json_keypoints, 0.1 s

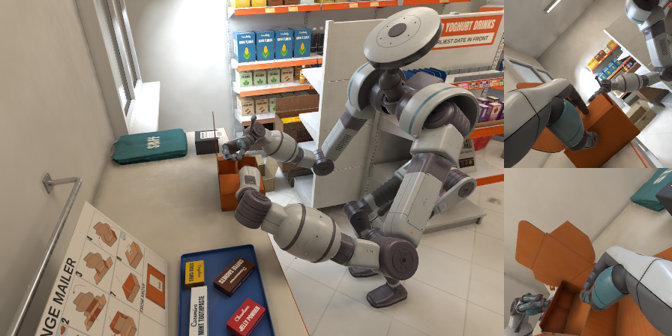R 748 -115 873, 6 99 -11, 100 -7 -7, 0, tips 26 46 152, 25 67 153, 9 54 91. L 760 119 890, 10 -68 -73, 20 73 -65, 28, tips 22 -25 153, 22 -92 154, 9 -54 93. Base. Camera 915 1000 1509, -18 -84 -52, -97 23 -3
{"right": {"points": [740.5, -233.7, 885.5, 737.6, -114.0, 873.3, 757.5, -115.3, 871.9], "thumb": [26.3, 45.7, 152.1], "index": [25.4, 66.5, 152.7], "middle": [8.7, 54.1, 91.1]}, "left": {"points": [748.1, 200.8, 977.0, 764.7, 136.9, 874.0, 755.1, 101.8, 905.5], "thumb": [21.6, -24.6, 153.4], "index": [21.7, -91.9, 154.4], "middle": [8.6, -54.3, 92.8]}, "base": [0.0, 0.0, 0.000]}

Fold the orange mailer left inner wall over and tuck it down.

{"right": {"points": [742.3, -233.0, 876.7, 738.5, -113.1, 865.4, 760.3, -114.6, 863.7], "thumb": [21.2, 42.3, 152.8], "index": [23.7, 74.8, 154.8], "middle": [8.7, 54.1, 90.8]}, "left": {"points": [747.5, 194.3, 978.8, 765.6, 136.9, 872.7, 757.2, 102.5, 899.0], "thumb": [21.6, -28.7, 153.4], "index": [21.7, -88.9, 154.4], "middle": [8.5, -54.3, 92.5]}, "base": [0.1, 0.0, 0.000]}
